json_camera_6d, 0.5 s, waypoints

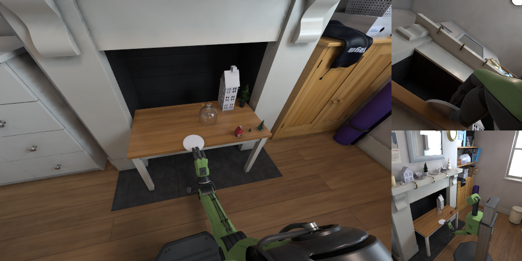R -2 107 744, -21 -69 69, 0 -71 -70, 4, tips 15 35 125, 24 53 126, 6 54 125, -10 40 61. Base. Head -14 45. Camera 606, 0 -71 -70
{"arm": {"position": [-0.002, 0.107, 0.744], "rotation": [-0.978, 0.145, -0.148, 0.001, -0.710, -0.704], "gripper": 0.004, "thumb": [0.015, 0.035, 0.125], "index": [0.024, 0.053, 0.126], "middle": [0.006, 0.054, 0.125], "ring": [-0.010, 0.040, 0.061]}, "base": [0.000, 0.000, 0.000], "head": [-0.249, 0.781]}

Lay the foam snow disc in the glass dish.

{"arm": {"position": [-0.003, 0.098, 0.735], "rotation": [-0.979, 0.144, -0.147, 0.001, -0.710, -0.704], "gripper": 0.000, "thumb": [0.015, 0.042, 0.123], "index": [0.023, 0.048, 0.125], "middle": [0.006, 0.053, 0.124], "ring": [-0.010, 0.041, 0.059]}, "base": [0.000, 0.000, 0.000], "head": [-0.248, 0.779]}
